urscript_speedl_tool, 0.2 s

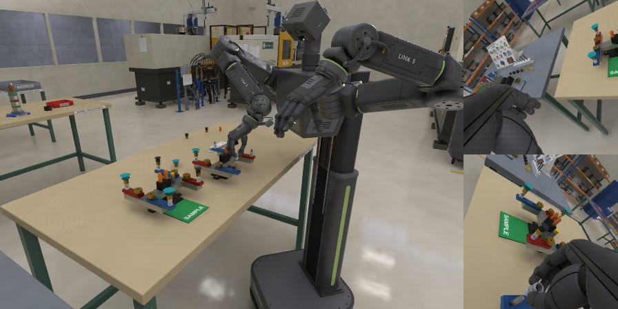R 19 382 1000, -5 100 -2, -92 -5 -39, 6, tips 12 30 104, 20 48 105, 5 49 105, -8 35 47, -18 35 43. L 147 172 602, 0 100 0, 97 0 24, 81, tips 13 10 103, 18 -89 104, 3 -89 105, -11 -90 102, -24 -88 86. Base. Camera 521, 0 36 93, 100 0 0

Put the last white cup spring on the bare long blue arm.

speedl(in_tool([-0.003, -0.001, 0.002, 0.00, 0.00, 0.00]), a=5) # right
rq_move(255) # right
set_thumb([0.000, 0.000, 0.000]) # right
set_index([0.000, 0.000, 0.000]) # right
set_middle([0.000, 0.000, 0.000]) # right
set_ring([0.000, 0.000, 0.000]) # right
set_little([0.000, 0.000, 0.000]) # right
speedl(in_tool([0.003, -0.002, 0.000, 0.00, 0.00, 0.00]), a=5) # left
rq_move(0) # left
set_thumb([0.000, 0.000, 0.000]) # left
set_index([0.000, 0.000, 0.000]) # left
set_middle([0.000, 0.000, 0.000]) # left
set_ring([0.000, 0.000, 0.000]) # left
set_little([0.000, 0.000, 0.000]) # left
set_base([0.000, 0.000, 0.00])
